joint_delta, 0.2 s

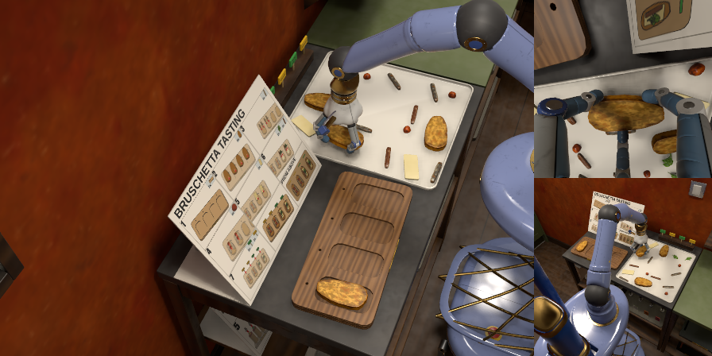R joints -21 44 -19 91 17 48 34, 573 68 46, 1 0 -100, 78 -63 1, 64, tips 0 -39 145, 34 19 144, -37 21 144. Torso joints 505. Base. Camera 186 1116 1309, 31 -54 -78, -90 -43 -7

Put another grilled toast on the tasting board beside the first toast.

R500500500500500501500486t500506499i489499498m512494497
